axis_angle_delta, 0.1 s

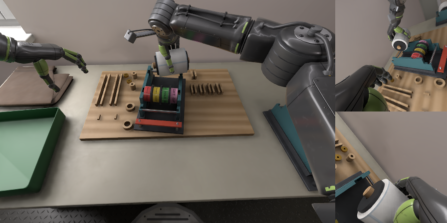R 628 -7 182, 0 -23 -97, 99 14 -3, 86, tips 15 -4 125, 21 96 125, 4 97 125, -12 96 121, -27 93 108. L 488 303 219, 6 -19 -98, -70 69 -18, 84, tips 15 3 124, 21 -96 125, 4 -97 125, -13 -96 121, -27 -95 107. Base. Head 0 52. Camera 100 2 545, 62 0 -79, 0 -100 0

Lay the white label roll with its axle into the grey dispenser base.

right position: 0.9 2.0 -0.1; rotation: 0.10 -0.10 -0.99 9.1; gripper: 7.1; thumb: -0.2 3.3 0.0; index: 0.0 -1.8 0.1; middle: 0.0 -1.1 0.0; ring: 0.0 -0.6 0.1; little: 0.0 0.0 0.0
left position: 0.0 0.0 0.0; gripper: 8.4; thumb: 0.0 0.1 0.0; index: 0.0 0.0 0.0; middle: 0.0 -0.1 0.1; ring: 0.0 0.0 0.0; little: -0.1 -0.3 -0.2
base: 0.0 0.0 0.0
